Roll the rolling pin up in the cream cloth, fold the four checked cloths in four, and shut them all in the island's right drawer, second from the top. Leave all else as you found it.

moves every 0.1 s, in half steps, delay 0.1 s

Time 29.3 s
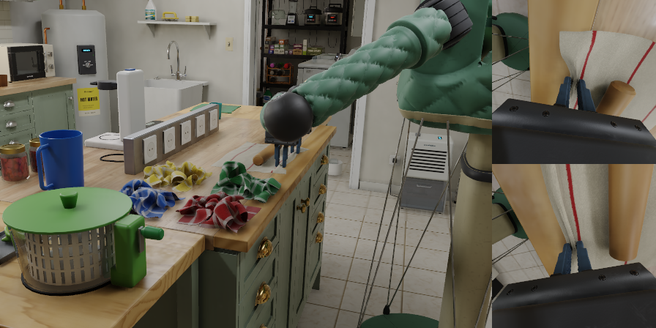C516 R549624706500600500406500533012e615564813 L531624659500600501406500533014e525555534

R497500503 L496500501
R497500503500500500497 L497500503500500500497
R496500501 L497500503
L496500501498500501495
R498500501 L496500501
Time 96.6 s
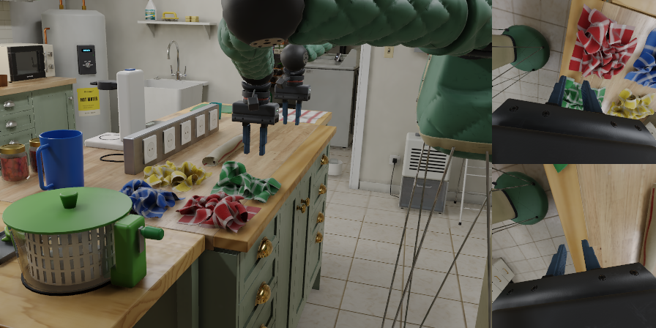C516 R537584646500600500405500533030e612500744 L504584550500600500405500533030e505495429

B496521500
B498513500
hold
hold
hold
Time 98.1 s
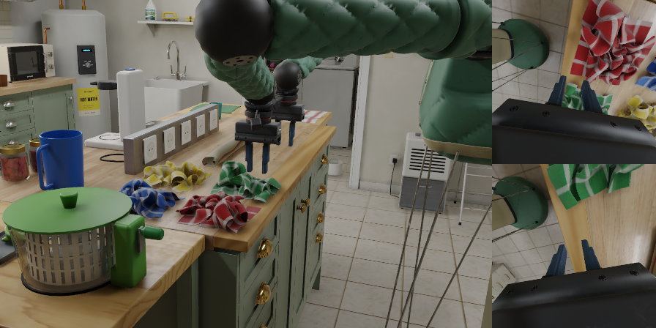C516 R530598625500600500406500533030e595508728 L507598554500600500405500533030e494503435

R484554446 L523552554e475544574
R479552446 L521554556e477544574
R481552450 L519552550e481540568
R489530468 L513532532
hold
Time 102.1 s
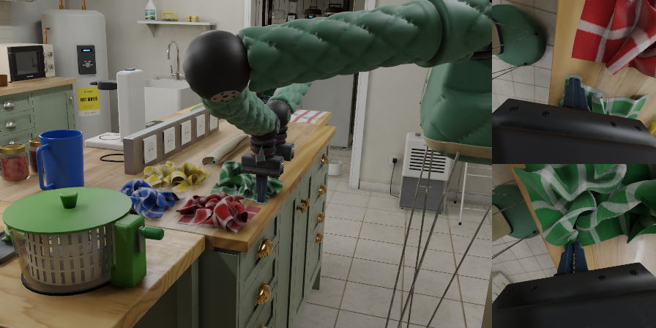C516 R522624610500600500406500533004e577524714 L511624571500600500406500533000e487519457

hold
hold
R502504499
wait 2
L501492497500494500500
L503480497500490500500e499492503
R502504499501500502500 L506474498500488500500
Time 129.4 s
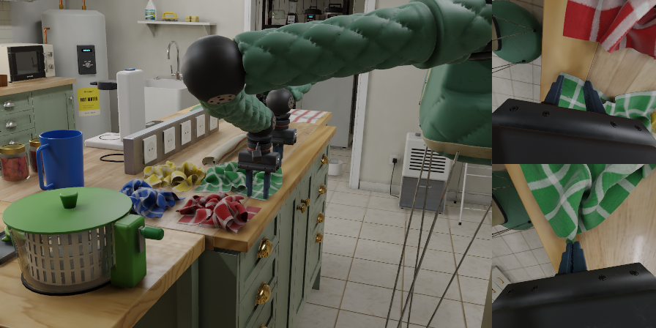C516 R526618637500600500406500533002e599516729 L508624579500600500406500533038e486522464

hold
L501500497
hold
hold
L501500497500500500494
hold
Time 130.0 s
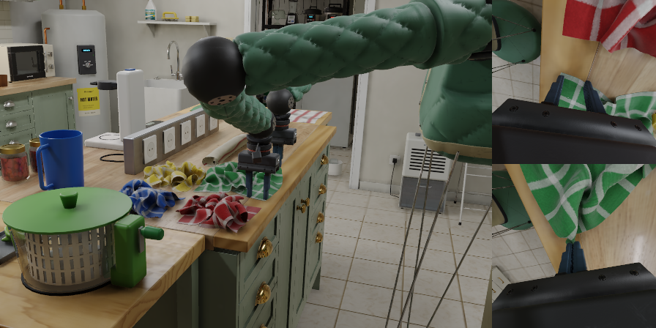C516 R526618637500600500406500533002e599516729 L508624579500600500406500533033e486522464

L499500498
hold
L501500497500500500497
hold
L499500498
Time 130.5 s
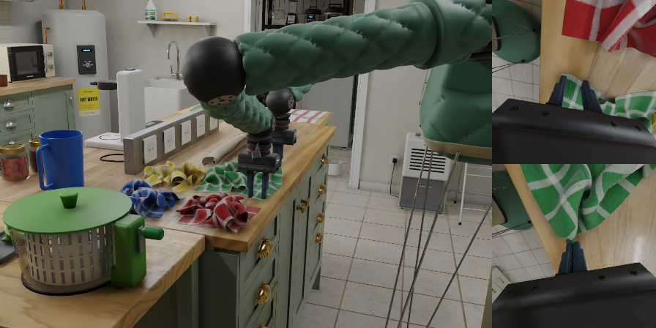C516 R526618637500600500406500533002e599516729 L508624579500600500406500533029e486522464

hold
L501500497500500500495
L501500497
hold
hold
L499500498500500500496
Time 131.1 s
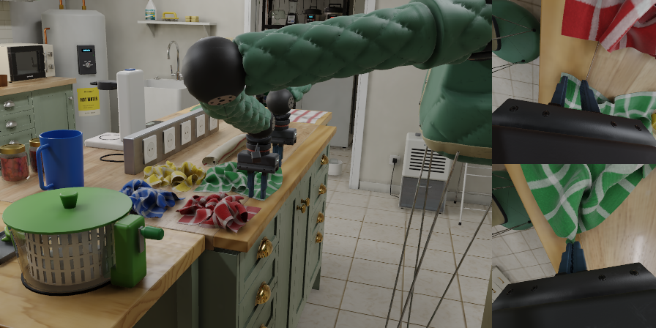C516 R526618637500600500406500533002e599516729 L508624579500600500406500533024e486522464

hold
hold
hold
L499500498501500502495
hold
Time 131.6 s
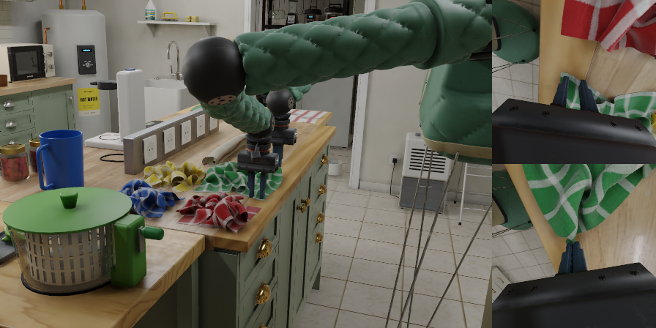C516 R526618637500600500406500533002e599516729 L508624579500600500406500533016e486522464

hold
hold
L499500498502500499496
hold
L499500498500500500500
hold
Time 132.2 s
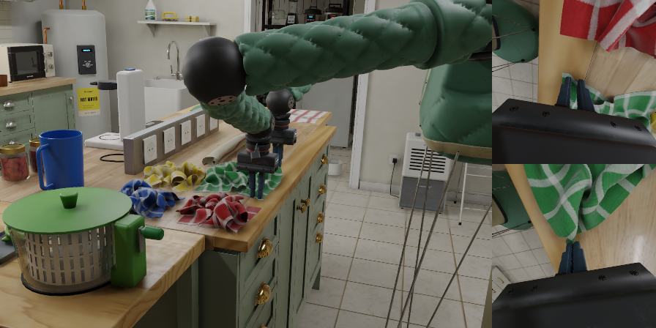C516 R526618637500600500406500533002e599516729 L508624579500600501406500533012e486522464

L499500498500500500496
hold
hold
hold
L499500496501500502497
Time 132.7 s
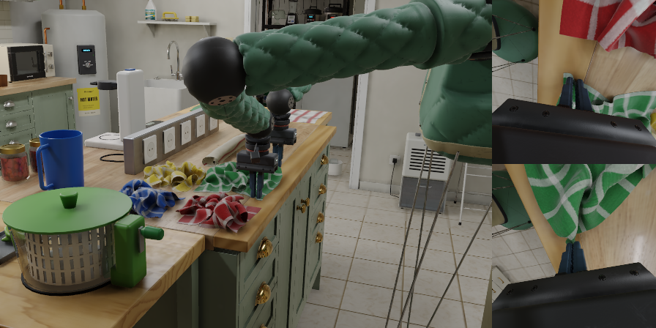C516 R526618637500600500406500533002e599516729 L507624580500600500406500533007e486522464

hold
L499500498500500500507
hold
hold
hold
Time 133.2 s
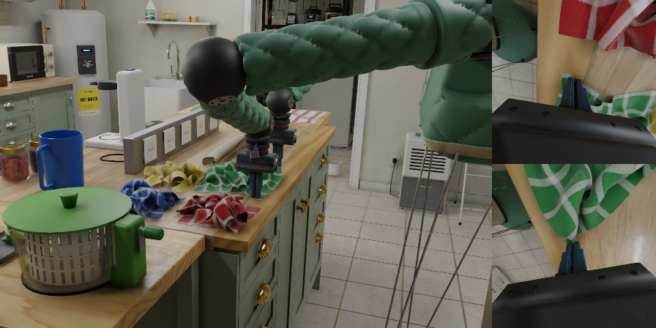C516 R526618637500600500406500533002e599516729 L507624580500600500406500533004e486522464

L501500497500500500495
hold
L499500498
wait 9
R509500495 L506500494
R518502490e492500496 L512500492
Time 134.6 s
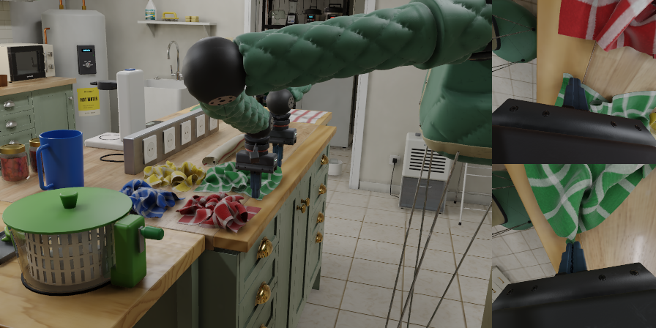C516 R527618637500600500406500533002e599516729 L507624580500600500406500533000e486522464

R521502488 L515500488
R521502488 L515500488
R522504490 L515500488
R520504491 L518500490
R520504491 L520500489
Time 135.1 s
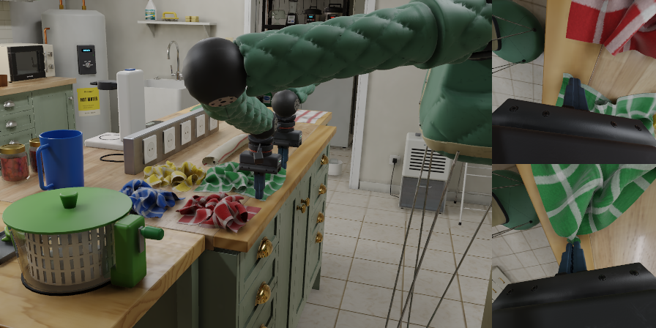C516 R531620635500600500406500533002e600516729 L510624578500600501406500533000e487523463

R520504489 L518500490
R520504489 L517500488e499498503
R520504489 L519500487e499498503
R520504489 L521500488e501506504
R520504489 L521500488
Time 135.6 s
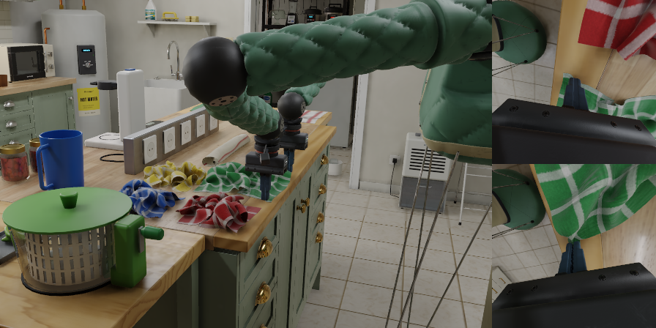C516 R536621633500600500406500533002e601518730 L515624576500600501406500533000e487522462

R518504492 L521500488
R516504492 L523500488
R518506490 L523500488
R518506490 L521500488
L516500490
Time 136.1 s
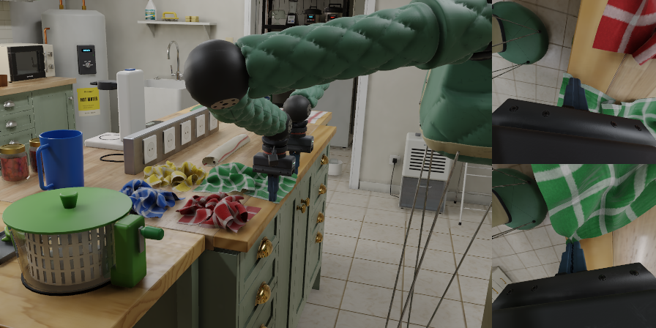C516 R540623631500600500406500533002e602520730 L519624574500600501406500533000e487523460

hold
hold
hold
hold
R507500496503500501510
R511500494503500501513 L501496497
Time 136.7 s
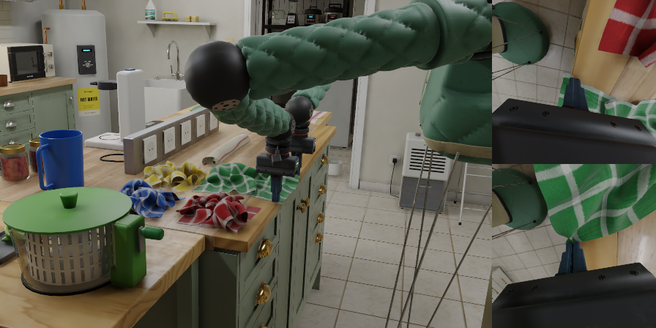C516 R542624631500600500406500533002e602520730 L521624573500600501406500533000e487524460

R513498494 L501492497
R511496494500500500507 L501488497
R509496495 L503482497
R508496497500500500503 L503478497500500500510
R508486499 L501474496500500500508
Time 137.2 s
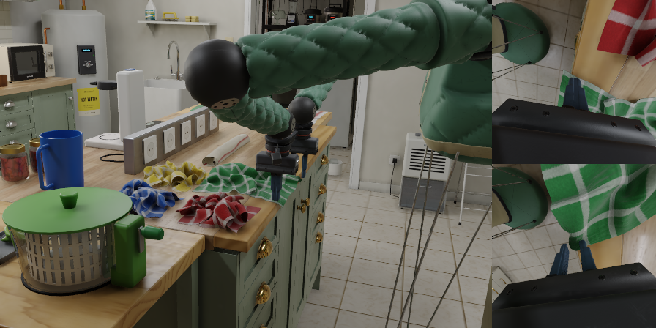C516 R544624630500600500406500533022e603521730 L521622573500600500406500533000e487523459

R508474499500500500503e499484503 L501468491500500500513
R508454504e504470507 L504456486
R507436508 L504448480500500500513
R508420512 L502440476e502462474
R508420512 L504438475e502460476
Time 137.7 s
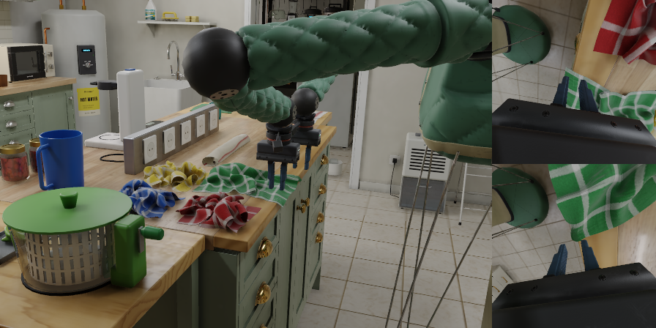C516 R545615631500600500406500533028e606515732 L521613570500600500406500533020e487518456

R504448507 L502458482
R503478501500500500503
hold
hold
L502498499
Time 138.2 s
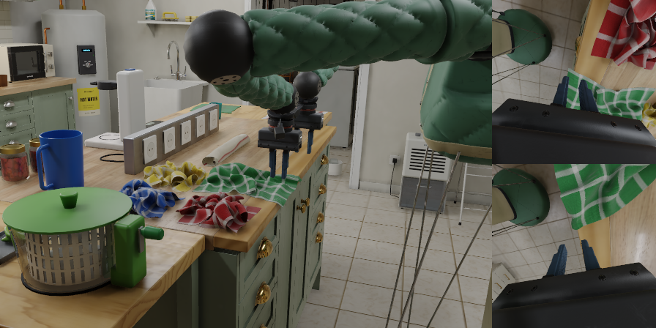C516 R546604633500600500406500533031e610510734 L522605567500600500406500533020e488512452

hold
hold
hold
hold
R493514492500500500492 L499514504501500502495
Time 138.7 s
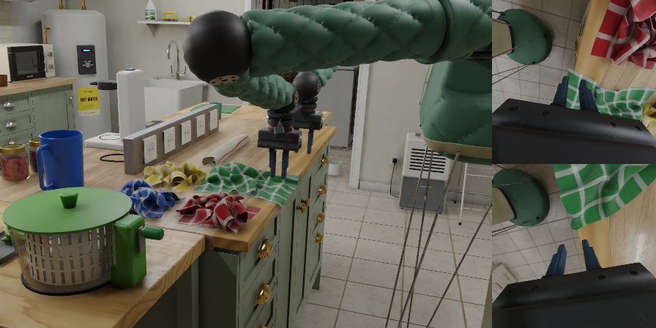C516 R546604633500600500406500533031e610510734 L522605567500600500406500533020e488512452

R485530488500500500484 L497530510501500502490
R482538485 L496538512500500500500
R482538483500500500482 L496538512500500500495
R482536483 L498536511
R484534484500500500492 L499536511500500500495
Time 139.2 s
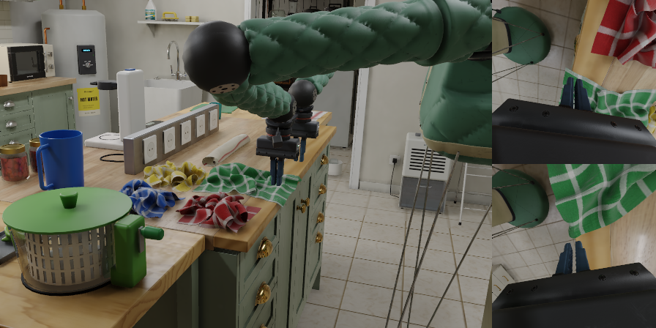C516 R543612631500600500406500533008e605514732 L521612570500600500406500533004e487516455

R486534484 L500534513
R484532484e464516481 L498534511
R490524489 L500526506
R496514495 L501514502
R503510497 L502508499
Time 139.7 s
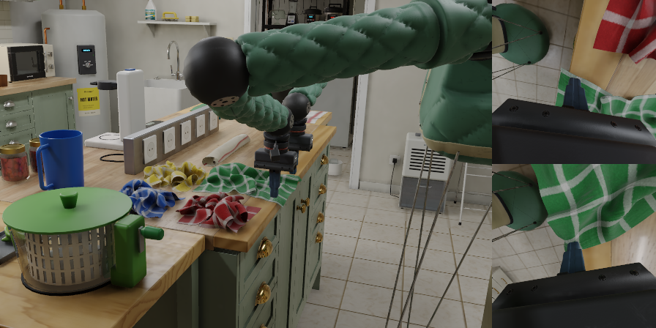C516 R538621627500600500406500533000e598519728 L520621573500600500406500533000e487522460

R504508499 L503508497
R502508499 L503508497e499502509
R501506497 L501508497
R505504496 L503504497
R511500496 L509500495
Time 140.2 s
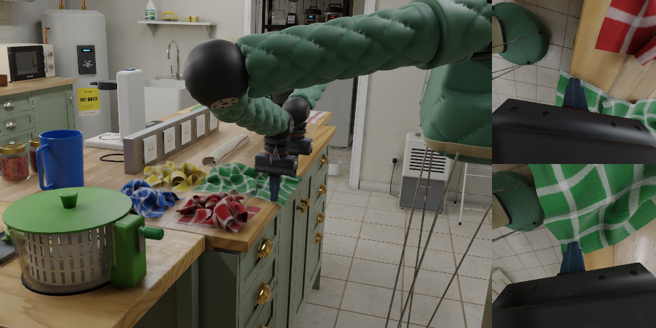C516 R538624627500600500406500533000e598521727 L520624573500600500406500533000e487523461

R516498497 L511500494
R515498495 L513500494
R515498495 L513500494
R513496495 L512498492
R509484497 L508486493
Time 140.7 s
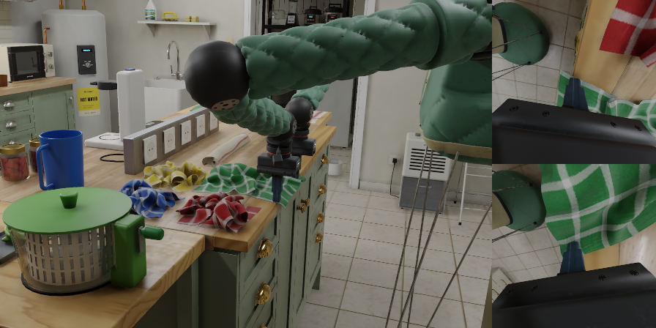C516 R541624627500600500406500533000e599521728 L522624573500600500406500533000e487524460

R503468501500500500510 L504472494500500500510
R494448521 L503456484500500500508
R489432542500500500520 L505450471500500500513
R485420554e537446521 L503444465
R485422554502500499510 L505448465500500500514
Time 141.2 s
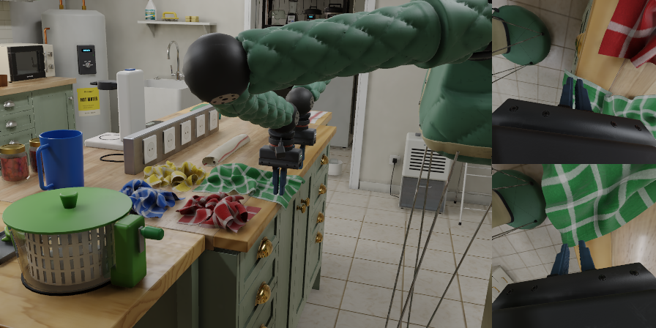C516 R541614631500600500406500533020e604516731 L523617569500600500406500533006e488520456

R483422555 L504446463e508466461
R485430548 L503452465e508466468
R490452531 L502468476
R497482510 L501488491
hold
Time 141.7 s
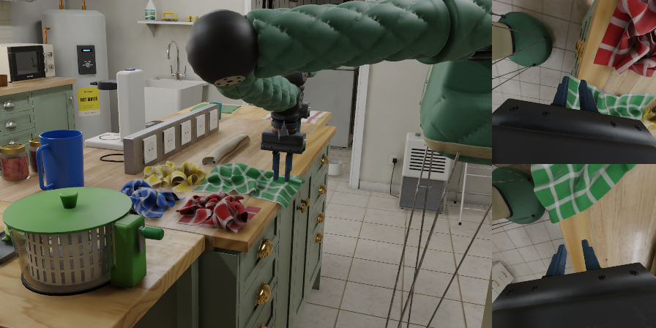C516 R537597644500600500406500533030e615504736 L524605561500600500406499533020e490512446

hold
hold
hold
R505496496
R505496496 L503498497
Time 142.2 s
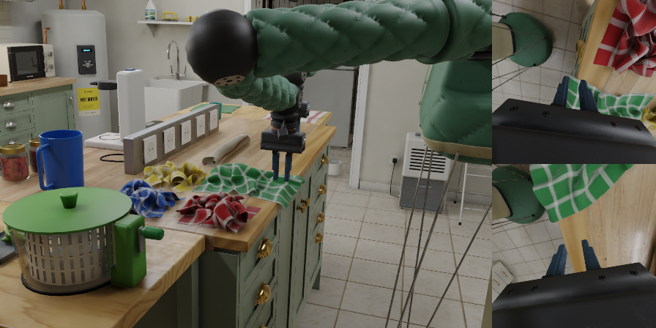C516 R537597644500600500406500533030e615504736 L523605561500600500406500533020e490511446

hold
hold
hold
R468498530501500504504
R437496562503500509509
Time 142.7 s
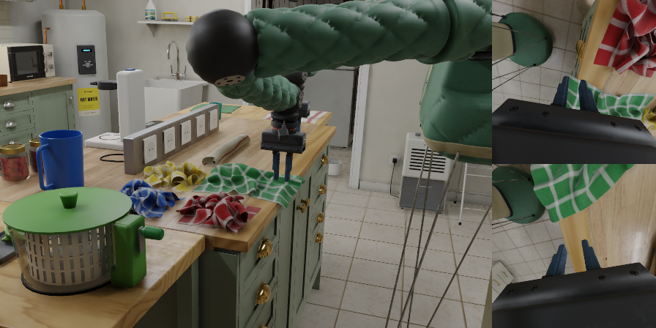C516 R537597645500600500406500533030e615504736 L524605561500600500406500533020e490511446

R425496577504500511500e500492500
R428498573504500511504
R427498571504500511500
R434500567503500509505
R439500561504498511500
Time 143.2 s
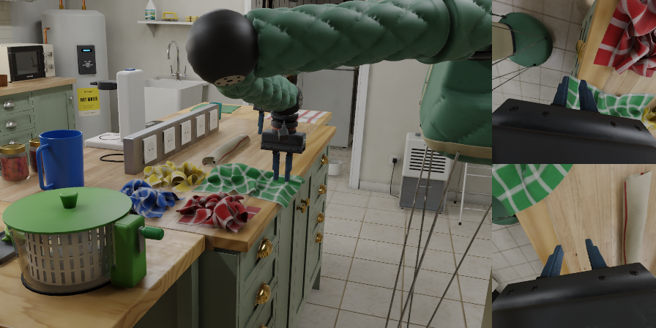C516 R515597666490599503406490533048e617503737 L524605561500600500406500533020e490511446

R440500559504498511504e484500495
R445500557506500511500
R447500554506500511505
R454502550504500511500
R457502547504500511504
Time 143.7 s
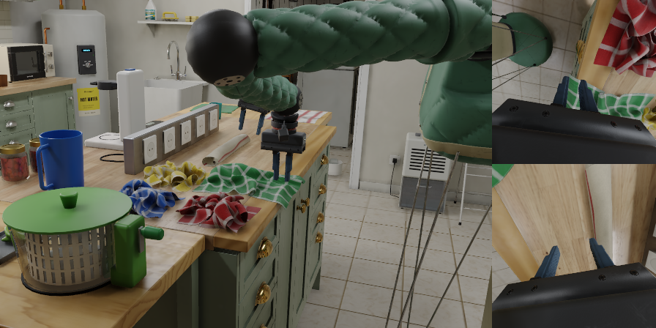C516 R502598680482598506407481532057e616503737 L524605561500600500406500533020e490512446

R462502543504500511500
R466504541504500511505e484504495
R471504538504500511500
R476504534503500509504
R481504530503498509500
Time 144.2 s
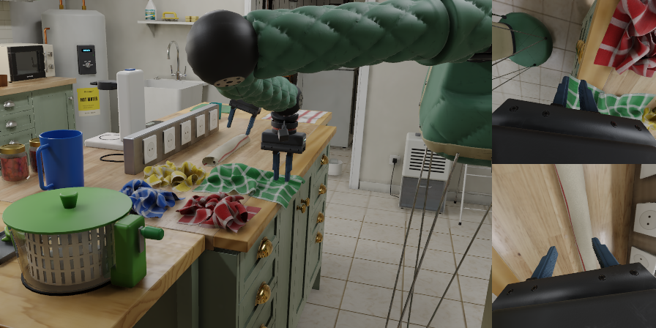C516 R492600692473596509409471531070e616504737 L524605561500600500406500533020e490512446

R484506529506498511500
R491510522
R494518521501500502497
R496526518
R497532516500502500497
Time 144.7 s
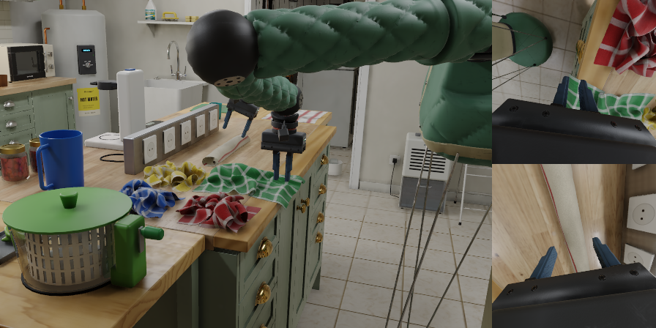C516 R489605700468594510411466529067e617507737 L524605561500600500406500533020e490512446

R498536513
R501538510
R503522503
R502504499
hold
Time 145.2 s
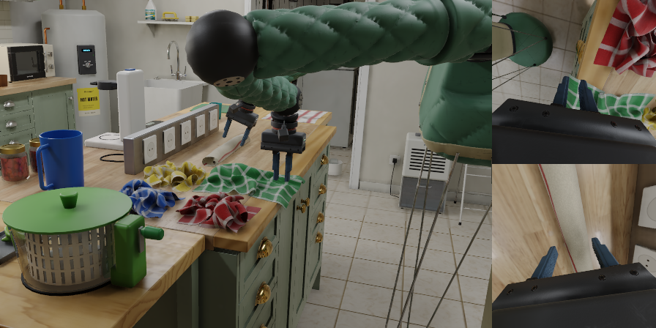C516 R488613702468594511411466530066e616511736 L524605561500600500406500533020e490512446

hold
R494508494e473506490
R486518490e461510486
R483520489e461512486
R487518492500500500497
R492514494
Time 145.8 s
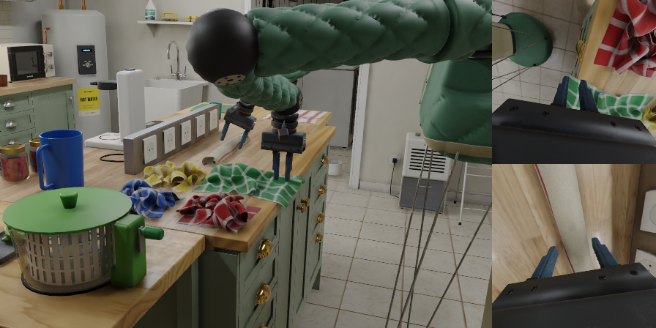C516 R486616701468594511411466530066e613511735 L524605561500600500406500533020e490511446

R497512497
R500508500501500502497
R500506500
hold
hold
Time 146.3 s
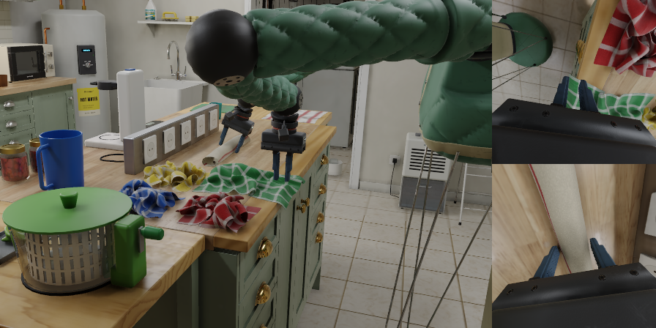C516 R484620701467594511411465530060e611514734 L524605561500600500406500533020e490511446

R501496497502500499495
hold
R501498497500500500500
R501498497500500500494
hold
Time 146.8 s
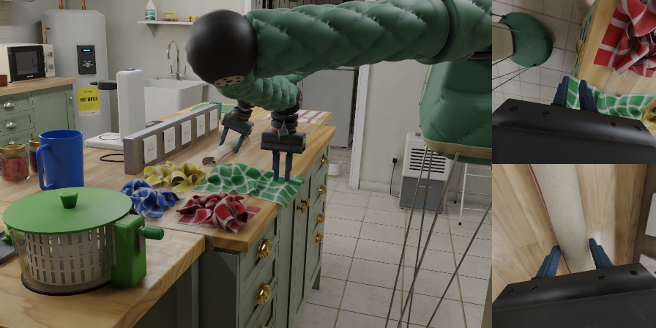C516 R484621701467594511411466530049e610514734 L524605561500600500406500533020e490512446

hold
hold
R503496497500500500493
hold
hold
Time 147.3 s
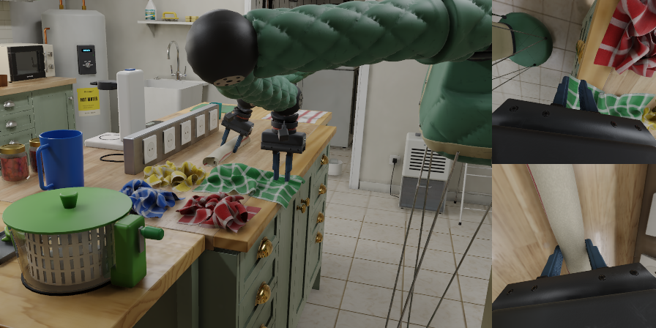C516 R484621701468594511411466530042e610514734 L524605561500600500406500533020e490512446

R501496497500500500494
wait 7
R501496497
hold
hold
R499488498
R499480498
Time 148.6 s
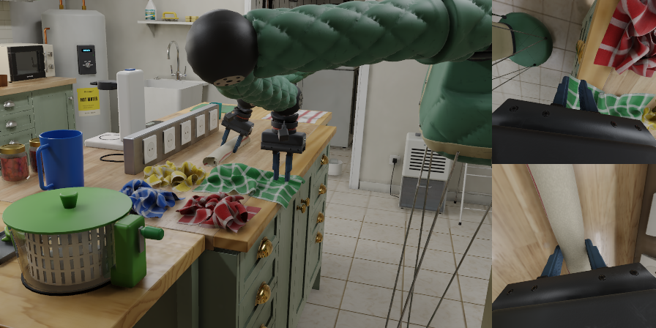C516 R484621701468594511411466530042e610514734 L524605561500600500406500533020e490512446

R499476498
R499476498
R497478499
R494480500
R487484505
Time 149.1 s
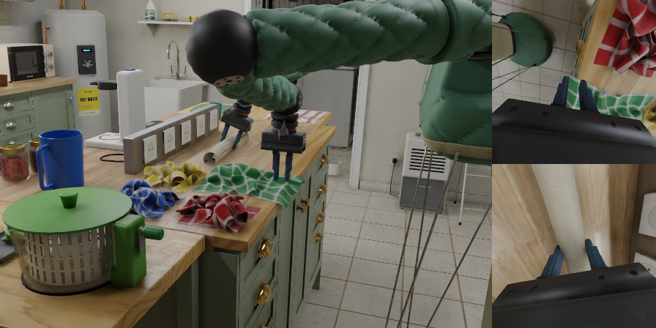C516 R483616701468594511411466530042e611512734 L524605561500600500406500533020e490512446

R478488510
R462490517e454500482
R448492522
R430490530
R424492537
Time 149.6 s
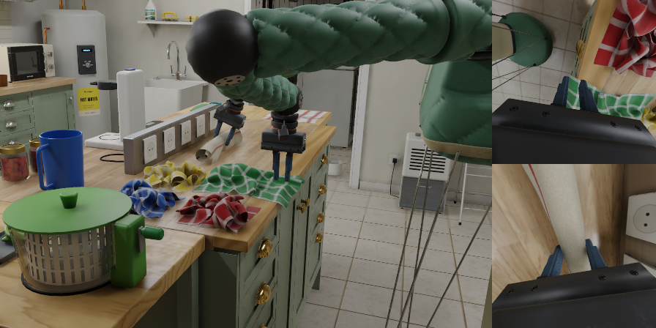C516 R473615706468594511411466530042e602512731 L523605561500600500406500533020e490512446

R413492543e418518458
R413492542e414520453
R443490526e442516465
hold
hold
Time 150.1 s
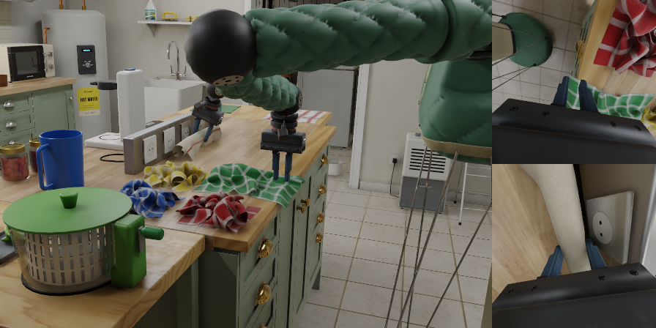C516 R454614716468594511411466530042e590514725 L523605561500600500406500533020e490511446

hold
hold
hold
R499498498
R499498498
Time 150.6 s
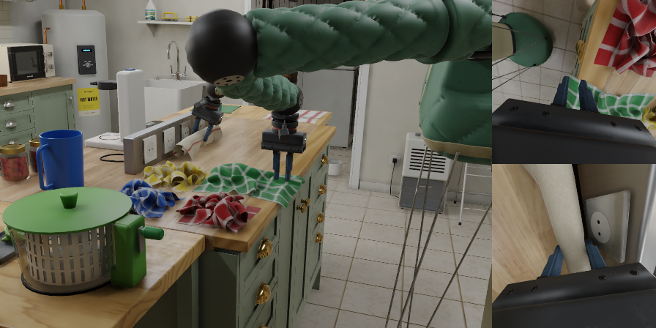C516 R455614716467594511411466530042e590514725 L524604561500600500406500533020e490511446

hold
hold
hold
hold
R501494497
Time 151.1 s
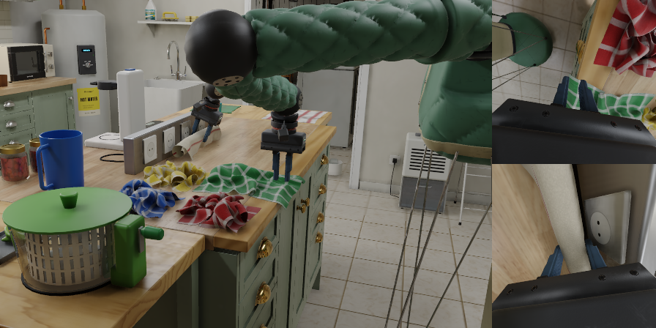C516 R454614716468594511411466530042e590514725 L524605561500600500406500533020e490511446

hold
hold
hold
R503498497
R503500497
R505502496
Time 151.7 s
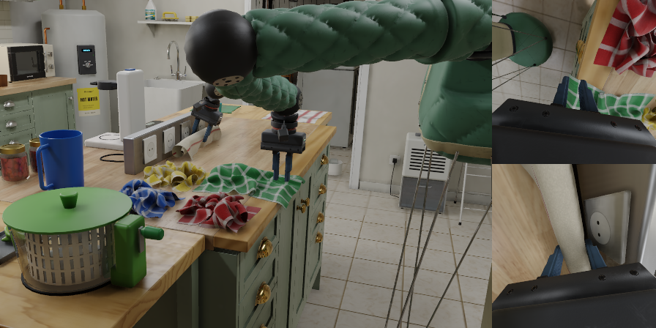C516 R454615716468594511411466530042e590514724 L524605561500600500406500533020e490511446

R505504496
R509506495
R513506494
R514506493
R514504493
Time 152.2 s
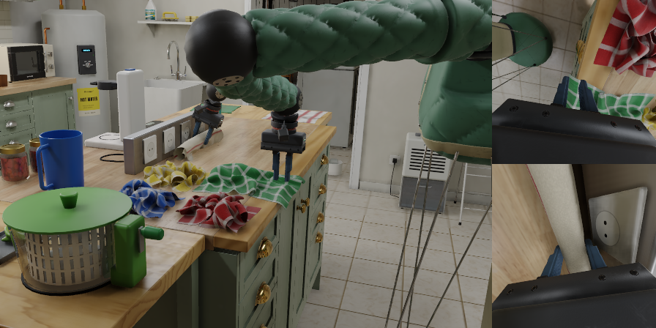C516 R456617715468594511411466530042e591515725 L524605561500600500406500533020e490511446

R513502494
R511502494
R509504495
R509502495
R507500496
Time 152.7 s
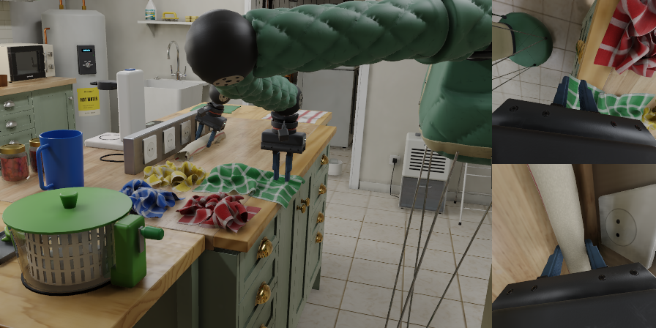C516 R458620714468594511411466530042e592516725 L524605561500600500406500533020e490511446

R505500496
hold
R503496497
hold
hold
hold
